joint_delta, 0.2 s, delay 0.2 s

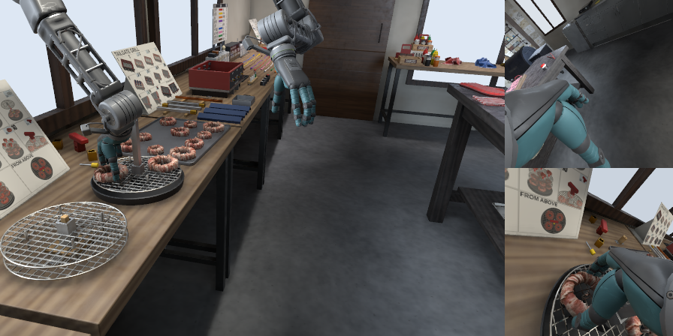R joints 62 47 -116 78 98 -74 -155, 329 -354 922, -1 1 -100, -100 -8 1, 74, tips 15 2 125, 24 90 126, 6 93 125, -10 43 55. L joints 33 18 -53 94 8 -78 53, 562 45 1102, 0 0 -100, -100 0 0, 96, tips 15 12 123, 21 -106 124, 4 -106 125, -13 -107 122. Torso joints 638. Base. Camera 1310 -490 1368, -78 46 -42, 49 87 5

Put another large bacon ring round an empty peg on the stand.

R499499500498500500499507t500496500i500504500m500504500r500500500 B500500500
